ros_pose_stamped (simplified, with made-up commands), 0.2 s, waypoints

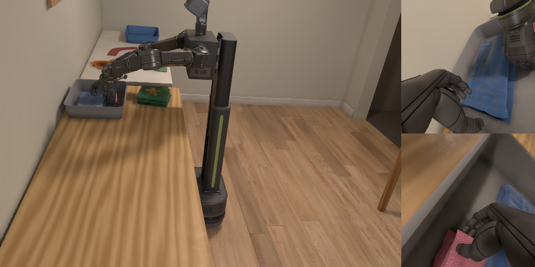R 543 -46 23, -5 -39 -92, 12 91 -39, 18, tips 13 24 105, 17 55 105, 4 55 105, -10 55 102, -24 56 92. L 602 135 132, 3 -3 -100, -77 64 -4, 44, tips 13 -11 104, 18 -68 105, 3 -68 105, -11 -68 102, -24 -70 92. Base. Camera 335 2164 964, -14 -88 -46, -99 11 10
right_pose: {position: {x: 0.5428, y: -0.0463, z: 0.0229}, orientation: {x: -0.062, y: -0.978, z: 0.200, w: 0.011}}
right_gripper: {position: 0.0184}
right_thumb: {thumb_x: 0.0126, thumb_y: 0.0241, thumb_z: 0.1046}
right_index: {index_x: 0.0174, index_y: 0.0553, index_z: 0.1054}
right_middle: {middle_x: 0.0038, middle_y: 0.0549, middle_z: 0.1051}
right_ring: {ring_x: -0.0105, ring_y: 0.0553, ring_z: 0.1022}
right_little: {little_x: -0.0236, little_y: 0.0562, little_z: 0.0922}
left_pose: {position: {x: 0.6024, y: 0.1352, z: 0.1322}, orientation: {x: -0.426, y: 0.905, z: -0.018, w: 0.007}}
left_gripper: {position: 0.0444}
left_thumb: {thumb_x: 0.0127, thumb_y: -0.0111, thumb_z: 0.1042}
left_index: {index_x: 0.0178, index_y: -0.0679, index_z: 0.1054}
left_middle: {middle_x: 0.0029, middle_y: -0.0682, middle_z: 0.1052}
left_ring: {ring_x: -0.0106, ring_y: -0.0683, ring_z: 0.1020}
left_little: {little_x: -0.0237, little_y: -0.0702, little_z: 0.0918}
base: {forward: 0.0000, left: 0.0000, turn_left: 0.000}

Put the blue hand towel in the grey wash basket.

right_pose: {position: {x: 0.5385, y: -0.0477, z: 0.0208}, orientation: {x: -0.061, y: -0.977, z: 0.204, w: 0.012}}
right_gripper: {position: 0.0188}
right_thumb: {thumb_x: 0.0117, thumb_y: 0.0239, thumb_z: 0.1045}
right_index: {index_x: 0.0173, index_y: 0.0557, index_z: 0.1059}
right_middle: {middle_x: 0.0037, middle_y: 0.0578, middle_z: 0.1061}
right_ring: {ring_x: -0.0104, ring_y: 0.0548, ring_z: 0.1023}
right_little: {little_x: -0.0235, little_y: 0.0562, little_z: 0.0922}
left_pose: {position: {x: 0.6020, y: 0.1359, z: 0.1325}, orientation: {x: -0.426, y: 0.904, z: -0.018, w: 0.007}}
left_gripper: {position: 0.0447}
left_thumb: {thumb_x: 0.0128, thumb_y: -0.0112, thumb_z: 0.1042}
left_index: {index_x: 0.0178, index_y: -0.0681, index_z: 0.1054}
left_middle: {middle_x: 0.0030, middle_y: -0.0674, middle_z: 0.1052}
left_ring: {ring_x: -0.0106, ring_y: -0.0677, ring_z: 0.1021}
left_little: {little_x: -0.0236, little_y: -0.0698, little_z: 0.0918}
base: {forward: 0.0005, left: -0.0005, turn_left: 0.000}
